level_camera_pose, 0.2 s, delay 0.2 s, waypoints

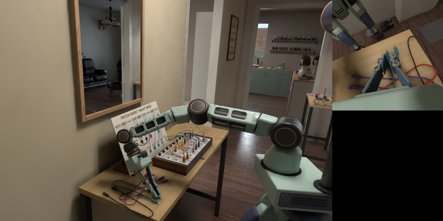R -27 627 883, 52 77 -37, -59 0 -81, 11. Base. Camera 1450, 1 28 96, 100 -3 0
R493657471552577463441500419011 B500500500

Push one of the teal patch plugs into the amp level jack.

R493652471552577463441500419006 B500499500
